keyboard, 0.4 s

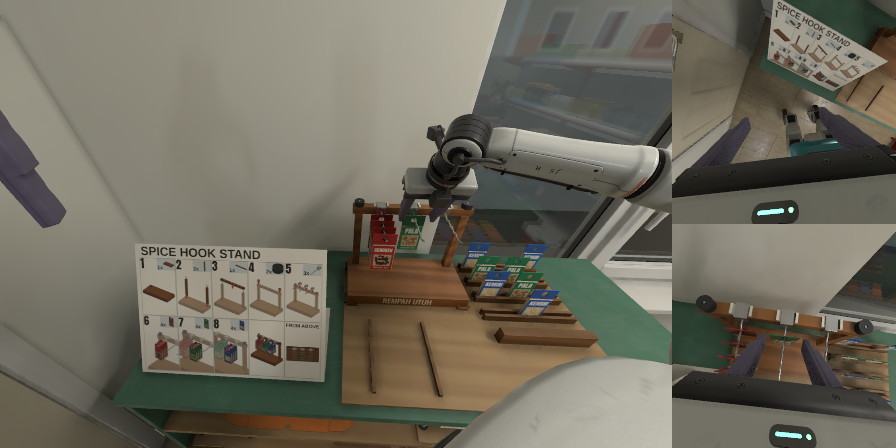R 206 339 503, 2 87 49, 100 0 -5, 67. L -303 107 135, 0 100 0, 87 0 50, 128. Base. Head -30 36. Camera 1385, 0 59 81, 100 0 0

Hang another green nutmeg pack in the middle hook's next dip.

R> d49 r28 s32
